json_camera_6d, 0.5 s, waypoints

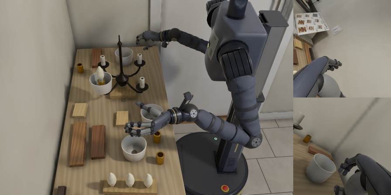R -31 -307 1699, -51 48 71, -79 -58 -18, 32, tips 15 23 124, 24 70 125, 6 70 125, -10 40 66, -21 39 60. L -47 62 1040, -95 -28 10, 27 -66 70, 96, tips 15 12 123, 21 -106 124, 4 -106 125, -13 -107 122, -28 -104 102. Base. Camera 1894, 0 -72 -69
{"right": {"position": [-0.031, -0.307, 1.699], "rotation": [-0.324, 0.655, -0.683, -0.794, -0.580, -0.179], "gripper": 0.032, "thumb": [0.015, 0.023, 0.124], "index": [0.024, 0.070, 0.125], "middle": [0.006, 0.070, 0.125], "ring": [-0.010, 0.040, 0.066], "little": [-0.021, 0.039, 0.060]}, "left": {"position": [-0.047, 0.062, 1.040], "rotation": [0.131, -0.696, -0.706, 0.273, -0.659, 0.701], "gripper": 0.096, "thumb": [0.015, 0.012, 0.123], "index": [0.021, -0.106, 0.124], "middle": [0.004, -0.106, 0.125], "ring": [-0.013, -0.107, 0.122], "little": [-0.028, -0.104, 0.102]}, "base": [0.000, 0.000, 0.000]}

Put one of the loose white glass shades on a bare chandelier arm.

{"right": {"position": [-0.076, -0.288, 1.682], "rotation": [-0.325, 0.658, -0.680, -0.794, -0.580, -0.182], "gripper": 0.020, "thumb": [0.015, 0.031, 0.123], "index": [0.024, 0.065, 0.124], "middle": [0.006, 0.065, 0.124], "ring": [-0.010, 0.040, 0.065], "little": [-0.021, 0.039, 0.059]}, "left": {"position": [-0.047, 0.062, 1.040], "rotation": [0.130, -0.696, -0.706, 0.273, -0.660, 0.700], "gripper": 0.096, "thumb": [0.015, 0.012, 0.123], "index": [0.021, -0.106, 0.124], "middle": [0.004, -0.106, 0.125], "ring": [-0.013, -0.107, 0.122], "little": [-0.028, -0.104, 0.102]}, "base": [0.000, 0.000, 0.000]}
